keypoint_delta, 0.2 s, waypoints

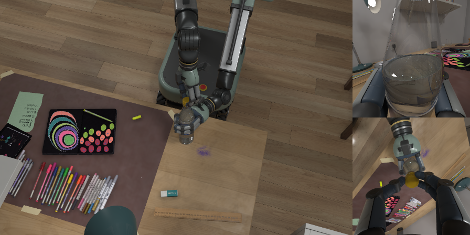R 48 1076 680, 1 97 -25, 53 -22 -82, 20, tips 0 -20 144, 12 15 145, -12 19 146. L 10 1177 618, -73 -15 -66, -68 20 71, 0, tips 0 2 140, 12 -3 142, -12 -3 142. Camera 1293, 1 87 49, 100 -1 0

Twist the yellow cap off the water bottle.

R498501499501496479504507525t500533482i500474488m500470486 L500506501500497500500497500t500487493i500514493m500513494
